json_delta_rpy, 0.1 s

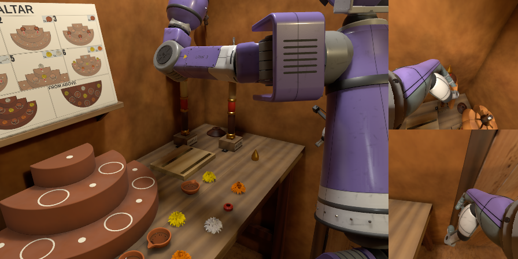R 436 -183 69, 34 22 -91, 54 -84 0, 30, tips 16 16 107, 16 78 108, 6 43 74, -10 40 66. L 584 281 539, 44 -51 -74, -70 -71 7, 2, tips 15 -34 124, 16 -58 126, 7 -45 63, -11 -43 56. Base. Camera -549 451 562, 92 -11 -37, -12 -99 -2

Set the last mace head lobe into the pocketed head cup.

{"right": {"grip": 0.32}, "left": {"position": {"x": 15.2, "y": -10.8, "z": 6.0}, "rotation": {"roll": -0.3, "pitch": 0.1, "yaw": 0.1}, "grip": 0.00}}
